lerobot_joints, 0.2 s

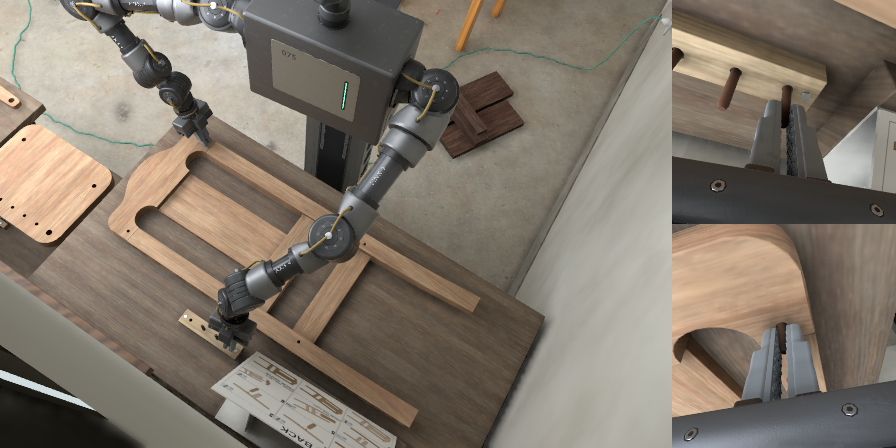R joints 47 79 -125 131 -8 -29 23, 157 -338 56, 5 35 -94, -99 16 0, 7. L joints 69 -5 -99 38 -54 -22 130, 668 39 60, 35 0 -94, -1 100 0, 7. Torso joints 869. Base. Camera 881 326 1551, -40 -12 -91, -43 90 7
{"right_j1.pos": 46.9, "right_j2.pos": 78.7, "right_j3.pos": -124.5, "right_j4.pos": 131.1, "right_j5.pos": -7.7, "right_j6.pos": -29.0, "right_j7.pos": 23.1, "right_grip.pos": 6, "left_j1.pos": 68.7, "left_j2.pos": -5.2, "left_j3.pos": -98.6, "left_j4.pos": 38.0, "left_j5.pos": -53.7, "left_j6.pos": -21.5, "left_j7.pos": 129.8, "left_grip.pos": 6, "t1.pos": 869.3, "forward.pos": 0.0, "left.pos": 0.0, "turn_left.pos": 0.0}

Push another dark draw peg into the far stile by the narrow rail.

{"right_j1.pos": 46.9, "right_j2.pos": 78.7, "right_j3.pos": -124.5, "right_j4.pos": 131.2, "right_j5.pos": -7.7, "right_j6.pos": -29.0, "right_j7.pos": 23.1, "right_grip.pos": 0, "left_j1.pos": 68.8, "left_j2.pos": -5.2, "left_j3.pos": -98.5, "left_j4.pos": 38.0, "left_j5.pos": -53.7, "left_j6.pos": -21.5, "left_j7.pos": 129.8, "left_grip.pos": 0, "t1.pos": 869.1, "forward.pos": 0.2, "left.pos": 0.0, "turn_left.pos": 0.0}
